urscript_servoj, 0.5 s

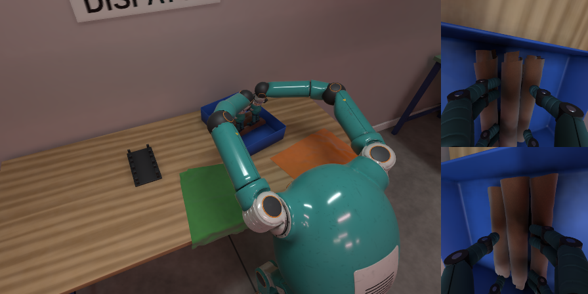R joints 121 44 -94 72 92 -64 -135, 675 -76 59, 35 6 -94, -92 -18 -35, 49, tips 0 -34 145, 12 32 147, -12 32 147. L joints 132 32 -110 68 -78 63 74, 656 25 58, 35 7 -94, 92 19 35, 48, tips 0 33 146, 12 -31 146, -12 -32 147. Torso joints 409. Base. Camera -237 540 977, 62 -31 -72, -44 -90 1
servoj([2.1129, 0.7698, -1.6454, 1.2632, 1.6131, -1.1253, -2.3583]) # right
rq_move(156) # right
set_thumb([0.000, -0.034, 0.145]) # right
set_index([0.012, 0.032, 0.147]) # right
set_middle([-0.012, 0.032, 0.147]) # right
servoj([2.2982, 0.5574, -1.9187, 1.1912, -1.3690, 1.1044, 1.2828]) # left
rq_move(158) # left
set_thumb([0.000, 0.033, 0.146]) # left
set_index([0.012, -0.031, 0.146]) # left
set_middle([-0.012, -0.032, 0.147]) # left
set_torso([0.409])
set_base([0.000, 0.000, 0.0000])

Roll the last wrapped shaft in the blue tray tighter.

servoj([2.1436, 0.7932, -1.6683, 1.2687, 1.6442, -1.1404, -2.3413]) # right
rq_move(152) # right
set_index([0.012, 0.034, 0.147]) # right
set_middle([-0.012, 0.035, 0.147]) # right
servoj([2.3029, 0.5337, -1.8899, 1.1298, -1.3431, 1.1333, 1.2052]) # left
rq_move(157) # left
set_index([0.012, -0.032, 0.146]) # left
